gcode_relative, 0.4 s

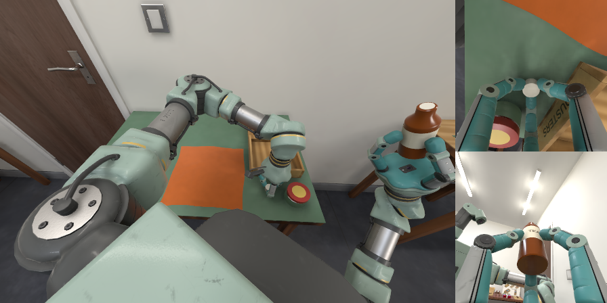R 429 -78 347, -25 43 87, 73 67 -12, 30, tips 0 -21 146, 20 12 146, -21 12 146. L 413 110 16, 0 0 -100, 10 99 0, 20, tips 0 19 146, 16 -9 145, -15 -8 145. Base. Head 37 47. Camera 89 49 522, 54 41 -73, 60 -80 0

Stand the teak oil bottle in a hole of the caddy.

T1 G91 G1 X0.0 Y0.0 Z0.0 A0.0 B0.0 C0.0 S15.0
T2 G91 G1 X-0.4 Y-1.5 Z45.2 A0.0 B0.0 C0.0 S4.7
T2 M100 (middle) -1.2 -0.1 0.1
